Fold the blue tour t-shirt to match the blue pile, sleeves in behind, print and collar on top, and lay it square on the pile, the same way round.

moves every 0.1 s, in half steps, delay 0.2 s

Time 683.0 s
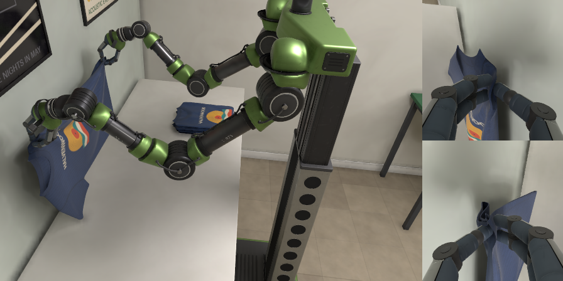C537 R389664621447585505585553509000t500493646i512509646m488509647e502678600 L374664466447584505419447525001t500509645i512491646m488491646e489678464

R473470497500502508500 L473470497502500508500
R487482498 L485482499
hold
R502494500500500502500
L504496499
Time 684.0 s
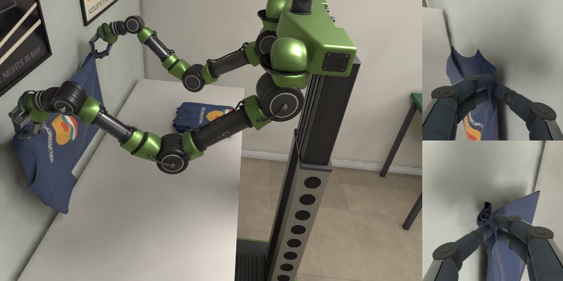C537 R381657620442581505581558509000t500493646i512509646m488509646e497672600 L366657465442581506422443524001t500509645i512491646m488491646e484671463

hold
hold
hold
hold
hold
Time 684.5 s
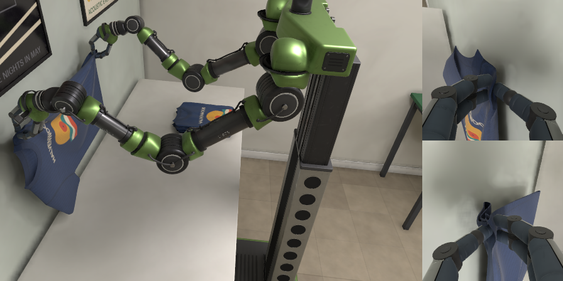C537 R381657620442581505581558509000t500493646i512509646m488509646e497672600 L366657465442581506422443524001t500509645i512491646m488491646e484671463

hold
hold
hold
hold
hold
hold
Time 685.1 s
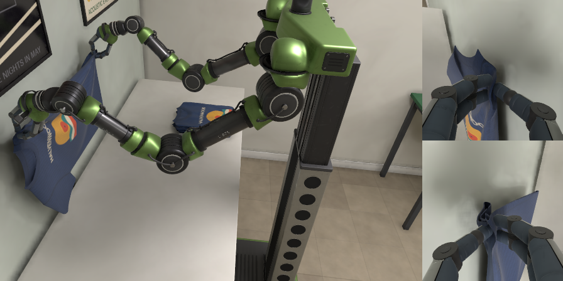C537 R381657620442581505581558509000t500493646i512509646m488509646e497672600 L366657465442581506422443524001t500509645i512491646m488491646e484671463

hold
hold
hold
hold
hold
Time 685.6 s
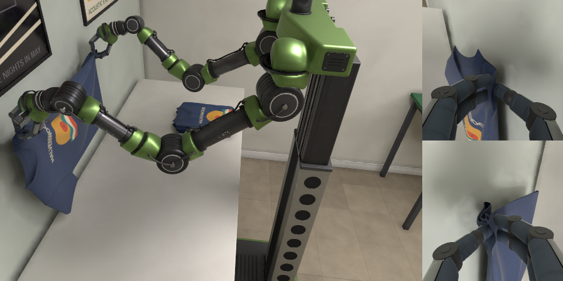C537 R381657620442581505581558509000t500493646i512509646m488509646e497672600 L366657465442581506422443524001t500509645i512491646m488491646e484671463

hold
hold
hold
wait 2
R516506499 L516506497
R530516498502500500500 L530516496
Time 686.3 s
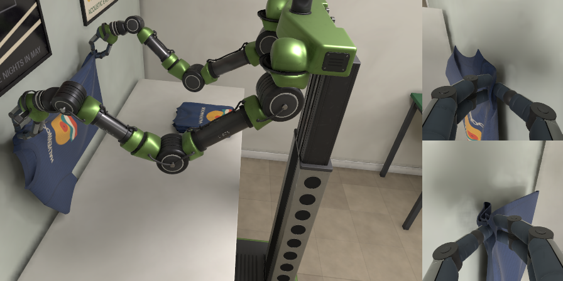C537 R381657620442581505581558509000t500493646i512509646m488509646e497672600 L366657465442581506422443524001t500509645i512491646m488491646e484671463

R548528496502500498500 L548528495500500498500
R560536494 L560534494
R566540493499500496500 L566540493500500498500
R568546495 L570544492500500498500
R568546495 L568546493499500496500
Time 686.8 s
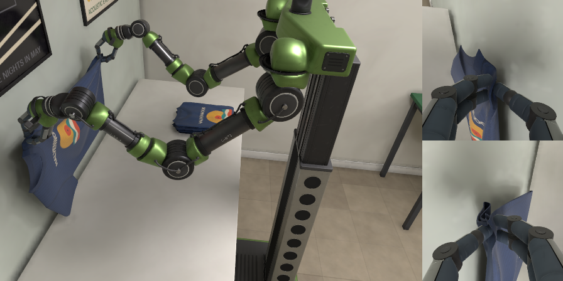C537 R388662619442582506582557509000t500493646i512509646m488509646e501677599 L374662464443582505421443524001t500509645i512491646m488491646e488677463

R568548495501500496500 L566548493
R566548493 L566550493
R564550493 L566550493500500498500
R564550493500500498500 L566550493
R566550495499500496500 L564550493499500496500
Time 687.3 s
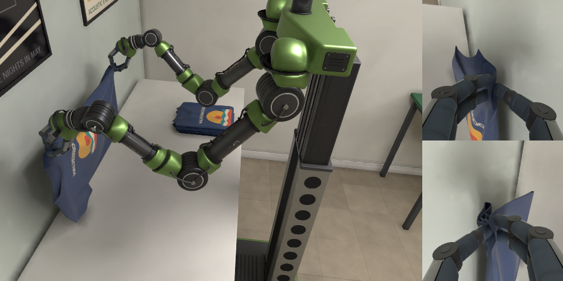C537 R402672618444583506583555509000t500493646i512509646m488509646e512689597 L388673463444583505420445525001t500509645i512491646m488491646e499689463

R566552495 L564550493
R564552495 L564552493
R562554494500500498500 L562552494499500496500
R562552494500500498500 L562554494
R562554494499500496500 L562554494
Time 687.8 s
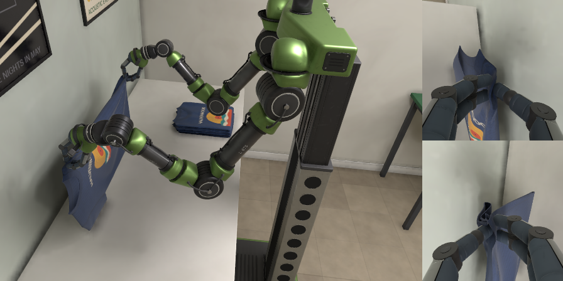C537 R416684617446584506584554509000t500493646i512509646m488509647e525698595 L401684461445584505419446525001t500509645i512491646m488491646e512698463

R560554496 L562554494502500498500
R560554496499500496500 L560554494501500496500
R560554496 L560554494
R560556494499500496500 L558556495499502496500
R558558495 L558556495499502496500
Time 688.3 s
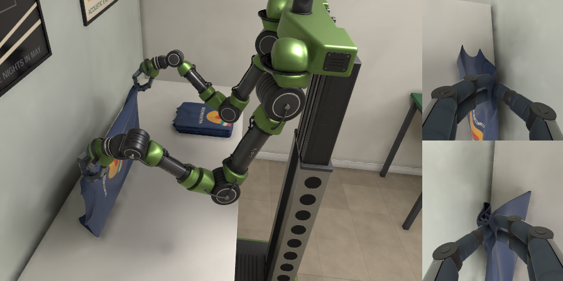C537 R428696616448585505585552509000t500493646i512509646m488509647e538706591 L413696460448585505418448525001t500509645i512491646m488491646e526705464

R558558495501500496500 L558558495499500496500
R558558495499500496500 L558558493499500496500
R558558495499500496500 L558558493499500496500
R556558495499500496500 L558558493499500496500
R556558495501500496500 L556558495499500496500
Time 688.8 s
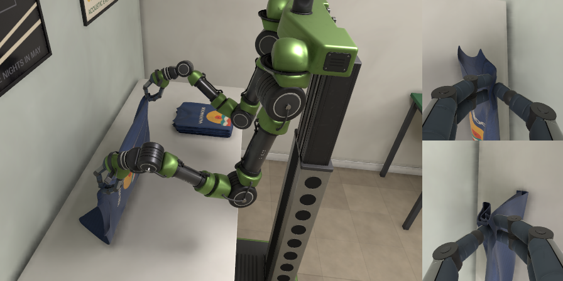C537 R440708615450586505586550509000t500493646i512509646m488509647e553710587 L425708459450586505417451525001t500509645i512491646m488491646e541710466

R556558495499500496500 L556560495499500496500
R556560495499500494500 L554560495499500496500
R555562497499500494500 L554560495501500496500
R554562495 L554562493501500494500
R552562496501500496500 L554562495
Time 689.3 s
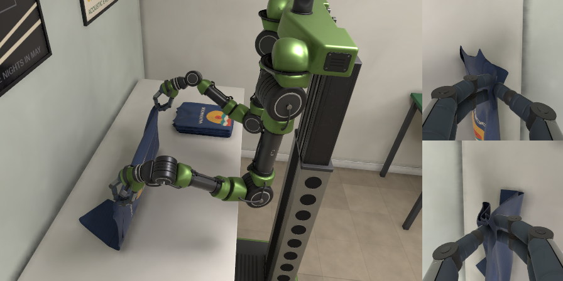C537 R452721614453588505588547509000t500493646i512509646m488509647e566712582 L437721458453588504415453526001t500509645i512491646m488491646e555712468

R550558496499500496500 L550560494499500494500
R546554497499500494500 L546554495
R538542496 L536542495499500496500
R528532496 L528532496
R516518499502500498500 L516518499500500498500
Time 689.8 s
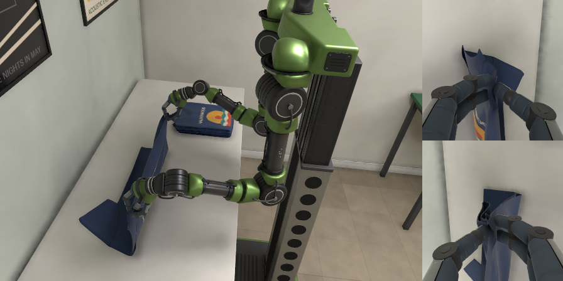C537 R462734613456590504590544508000t500493646i512509646m488509647e578712577 L447734457456590504414456526001t500509645i512491646m488491646e567712471

hold
hold
hold
hold
hold
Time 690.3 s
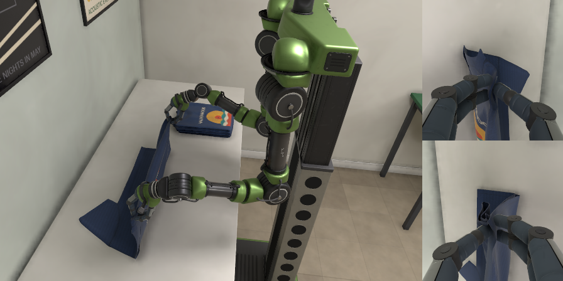C537 R464737612457590505590542509000t500493646i512509646m488509647e581712575 L450737457457590504413457526001t500509645i512491646m488491646e571712472

hold
hold
B495500500
B483500500
B467500500
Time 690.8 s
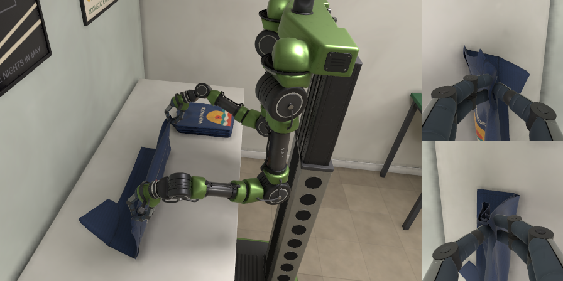C537 R465737612457590505590542509000t500493646i512509646m488509647e581712575 L450737457457590504413457526001t500509645i512491646m488491646e571712472

B454500500
B445500500
B442500500
B444500500
B451500500
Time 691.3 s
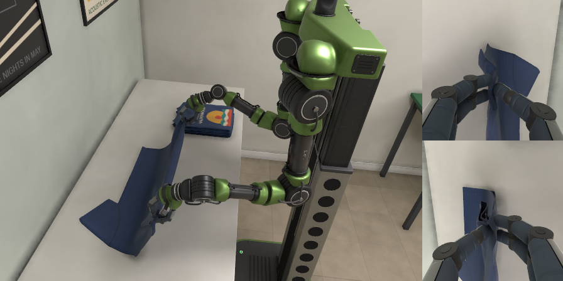C537 R487737610457590505590543509000t500493646i512509646m488509647e600712573 L472737454457590504413457526001t500509645i512491646m488491646e590712471

B462500500
B476500500
hold
hold
B500500500
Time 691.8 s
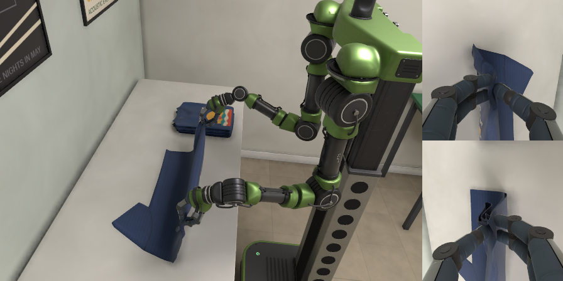C537 R508736608457590505590543509000t500493646i512509646m488509647e623712571 L493736452456590504413457526001t500509645i512491646m488491646e613712468

hold
hold
hold
hold
hold
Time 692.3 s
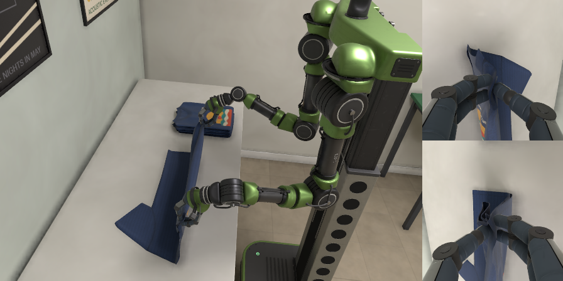C537 R507737609457590505590542509000t500493646i512509646m488509647e623712571 L492737453457590504413457526001t500509645i512491646m488491646e613712468

hold
hold
hold
hold
hold
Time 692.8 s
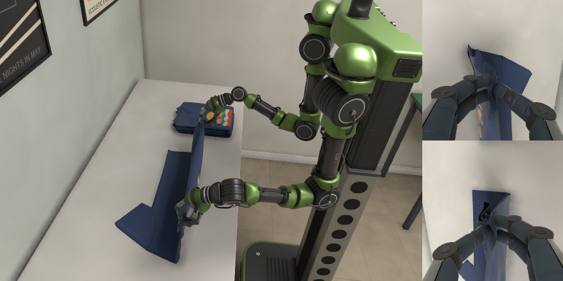C537 R507737609457590505590542509000t500493646i512509646m488509647e623712571 L492737453457590504413457526001t500509645i512491646m488491646e613712468

hold
hold
hold
hold
hold
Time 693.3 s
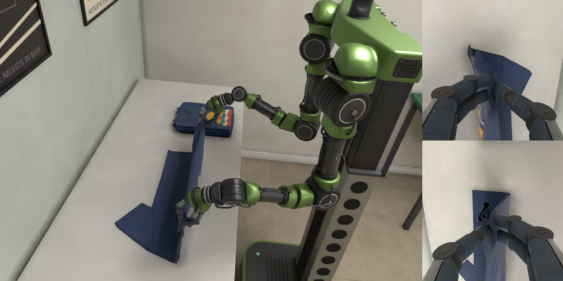C537 R507737609457590505590542509000t500493646i512509646m488509647e623712571 L492737453457590504413457526001t500509645i512491646m488491646e613712468

hold
hold
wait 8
R500498500 L500498500 B499500500
R496498501 L496498501 B497500500
R490498500 L490498500 B494500500
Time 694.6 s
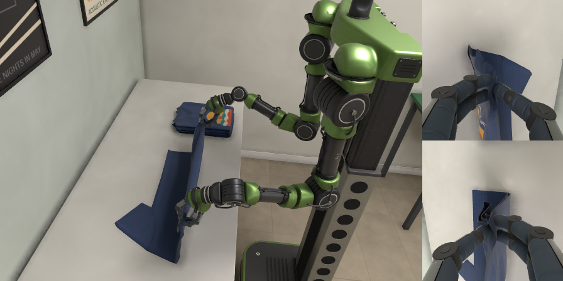C537 R507737609457590505590542509000t500493646i512509646m488509647e623712571 L492737453457590504413457526001t500509645i512491646m488491646e613712468

R484498501 L484498501 B492500500
R480498502 L480498502 B490500500
R476498503 L476498503 B488500500
R470498504 L470498504 B487500500
R466498505 L466498503 B486500500
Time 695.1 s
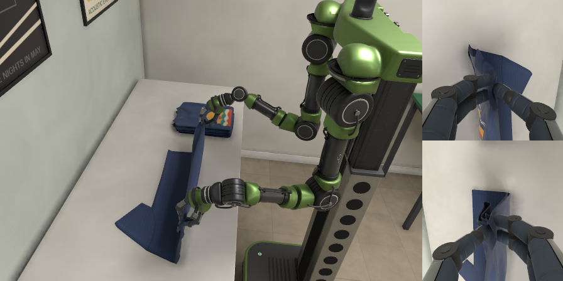C537 R508737608457590505590542509000t500493646i512509646m488509647e624712572 L493737452457590504413457526001t500509645i512491646m488491646e614712467

R464498503 L464498503 B485500500
R464498503 L464498503 B484500500
R464498503 L464498503 B485500500
R464498505 L464498503 B485500500
R466498505 L466498503 B486500500
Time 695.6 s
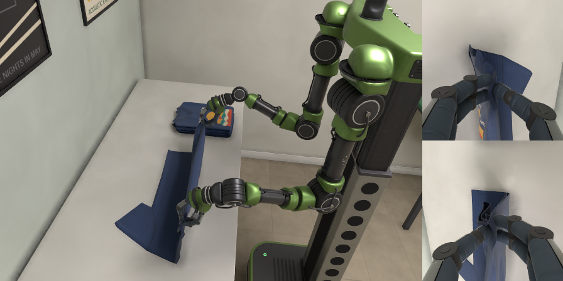C537 R508737608457590505590542509000t500493646i512509646m488509647e626712574 L493737453457590504413457526001t500509645i512491646m488491646e615712465

R466498503 L468498502 B487500500
R472498502 L472498502 B488500500
R474498503 L474498501 B490500500
R482498502 L480498502 B492500500
R486498503 L486498501 B495500500
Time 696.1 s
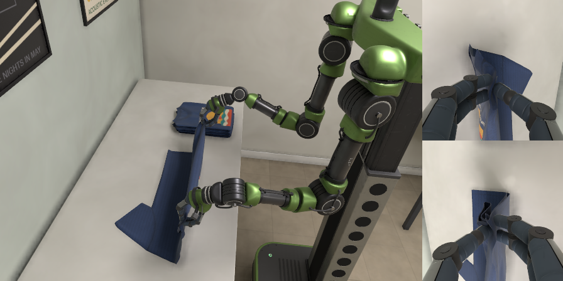C537 R508737608457590505590542509000t500493646i512509646m488509647e626712576 L493737452457590504413457526001t500509645i512491646m488491646e615712462

R492500502 L492498502 B497500500
R496500501
L500500500
hold
hold
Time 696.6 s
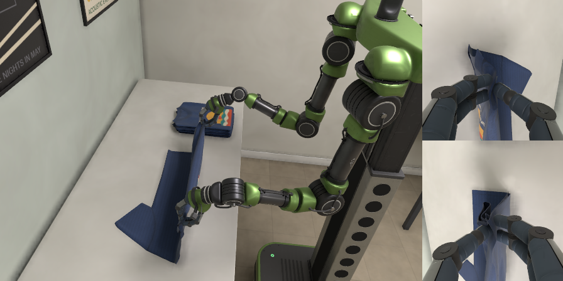C537 R507737608457590505590542509000t500493646i512509646m488509647e626712577 L492737453457590504413457526001t500509645i512491646m488491646e615712462

hold
hold
hold
hold
hold
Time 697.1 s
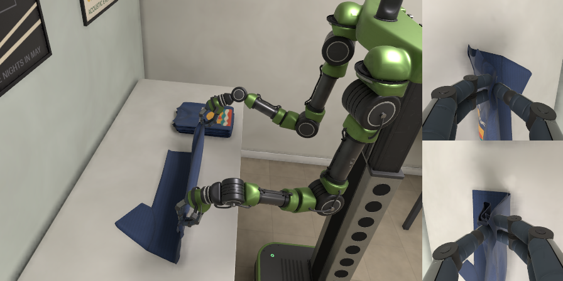C537 R507737608457590505590542509000t500493646i512509646m488509647e626712577 L492737453457590504413457526001t500509645i512491646m488491646e615712462

hold
R502498500
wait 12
R510506500 L510506500
R520514498 L518514498
R532524496 L530524498
R538530495 L538530498
R542536496 L544534497
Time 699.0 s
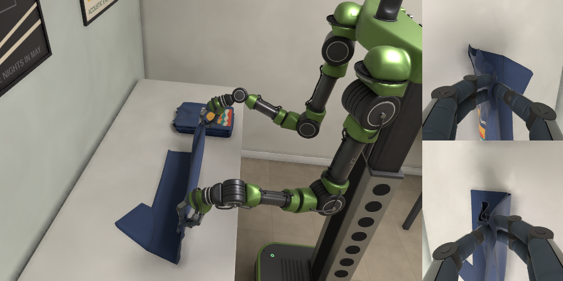C537 R509739608457590505590542509000t500493646i512509646m488509647e627712577 L494739453457590504413457526001t500509645i512491646m488491646e616712462

R544538495498500502500 L544538497
R544540495 L544540497
R544540495 L542540496
R544542495 L544542495
R544542495 L542540496
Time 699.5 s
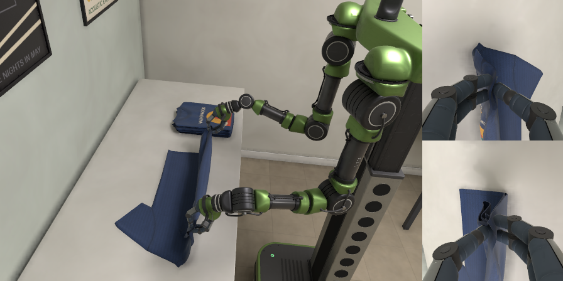C537 R517746607456590504590543508000t500493646i512509646m488509647e636712573 L502747452457590504413457526001t500509645i512491646m488491646e625712464

R542542496 L542542496
R542542496 L542542496
R540542496 L542542496
R540544498 L542544496
R540544496 L540542496
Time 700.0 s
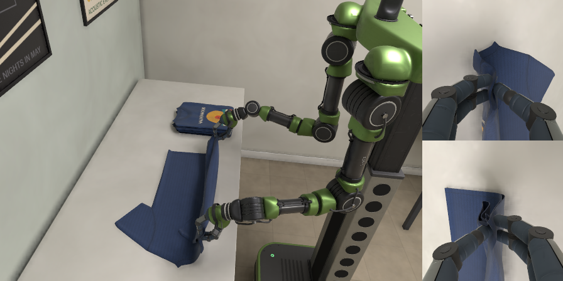C537 R526756606456590504590543508000t500493646i512509646m488509647e644712570 L511756451457590504413457526001t500509645i512491646m488491646e633712466

R540544496 L540544496
R540542496 L540544496
R540544496 L540544496
R540544496 L540542496
R540544496 L540544496
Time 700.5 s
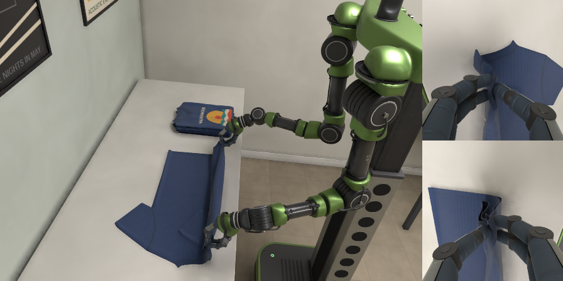C537 R534765605456590504590543508000t500493646i512509646m488509647e650711566 L519765450457590504413457526001t500509645i512491646m488491646e640711468

R540544498 L540544496500500502500
R540544498500500502500 L540544496
R540544496 L540546496500500502500
R538544496501500504500 L538544496
R536544495 L534544497501500504500
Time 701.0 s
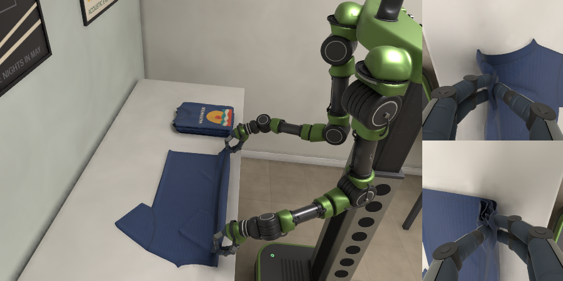C537 R542775605456590504590544508000t500493646i512509646m488509647e654710563 L527775450456590504414457526001t500509645i512491646m488491646e645710471

R532542496 L532540498
R524534497500500502500 L524534497
R516524499 L518524498
R510514500 L510514498
hold
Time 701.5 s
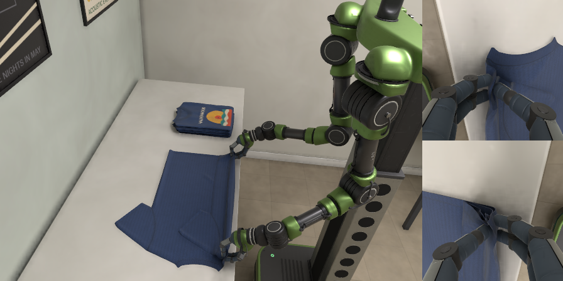C537 R548783604454589504589545509000t500493646i512509646m488509647e656709560 L534783449454589505414455525001t500509645i512491646m488491646e648709473

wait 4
R500500500 L500500500
R498500500
L500500500
hold
hold
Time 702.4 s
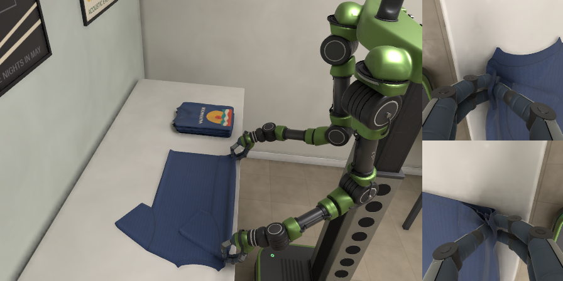C537 R549785604454589504589545509000t500493646i512509646m488509647e656709560 L534785449455589505414455525001t500509645i512491646m488491646e647709474

R502498500t500531480i500476488 Lt500472482i500523488m500522489
R504498499499500496500t500518488i500487493m500487493 L502498500500498498500t500484490i500512494m500511494
R506498499498500492500t500492498i500509499m500509499 L502498500499498494500t500508499i500490500m500490500
R506498499500500490500t500473500i500525500m500525500 L504498499498500490500t500526501i500475501m500475501
R506498499500500488500t500469501i500528501m500528501 L504500499498500488500t500529501i500472501m500473501
R506498499499500486500i500520501m500520501 L506500499499500486500t500521501i500481501
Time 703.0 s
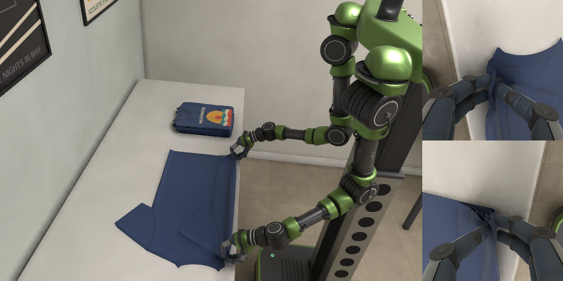C537 R549785604456590504590543508005t500490644i512512645m488512645e656709560 L534785449456590504413457525008t500512644i512487645m488487645e648709473

R506498499497500486500t500491500i500508500m500508500 L506498501499500486500t500508500i500492500m500492500
R506498501497500486500 L506498499499500486500m500498500
R506500501500500488500 L506498499498500488500
R506498501500500488500 L506500499498500488500
R506498501500500490500 L506498499500500490500
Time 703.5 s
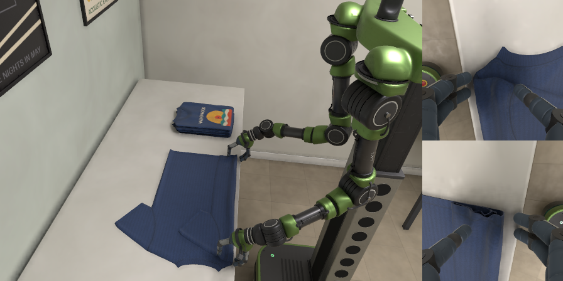C537 R551785604465594503594534508056t500463646i512536647m488536647e656709561 L536785449465594503410466525056t500537645i512464647m488464646e647709472

R506498501498502490500 L506498499500500490500
R506498499498500492500 L506498499500500492500
R506498499498500492500 L506498501498500492500
R506496499 L506496501499500494500
R504496499501500496500
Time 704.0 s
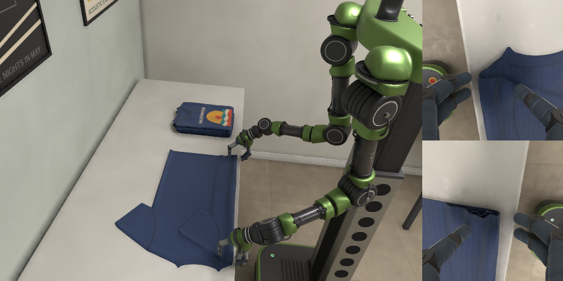C537 R552785604472596502596527508056t500463646i512536647m488536647e655709562 L537785449472596503407472526056t500537645i512464647m488464646e646710472

R504494499501500496500 L506494499499500496500
R504490499499500496500 L504490499
R504482499499500496500 L504482499499500496500
R502474500 L502474500499500496500
R498462500499500496500 L498462500
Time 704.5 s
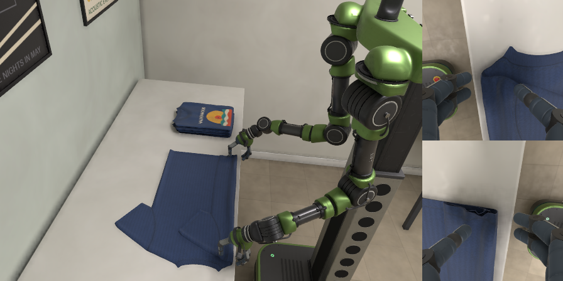C537 R552783604476597502597524508056t500463646i512536647m488536647e655710562 L538784449475597502406476526056t500537645i512464647m488464646e646710471

R494450501 L494450501501500496500
R484438501499500496500 L486438501501500496500
R476434503499500494500 L476432503501500494500
R466436503501500494500 L466436503499500494500
R462448504501500494500 L462446504499500494500
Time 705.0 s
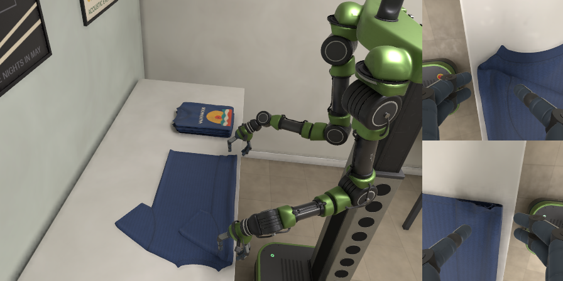C537 R551774604478598502597522508056t500463646i512536647m488536647e655709562 L536774449478598502406478526056t500537645i512464647m488464646e646710471

R470466504 L472466504
hold
L496494501
R502496500
L502498500500500500500
